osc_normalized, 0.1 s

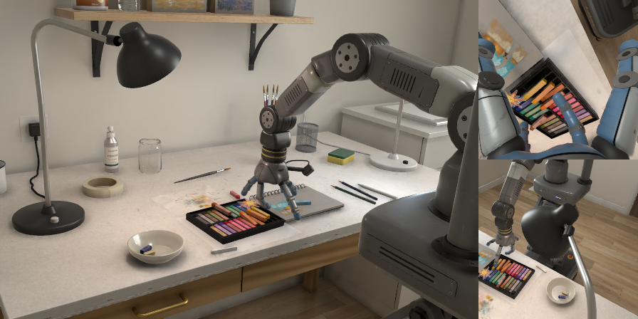R 514 52 60, 5 1 -100, -17 98 0, 82, tips 0 -97 106, 96 0 108, 0 -2 116, -86 0 116. Camera -402 767 560, 79 -53 -31, -55 -84 5

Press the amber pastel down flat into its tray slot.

[0.006, -0.013, -0.038, -0.002, 0.011, 0.000, -0.30, 0.000, 0.000, 0.000, 0.000, 0.000, 0.000, 0.000, 0.000, 0.000, 0.000, 0.000, 0.000]
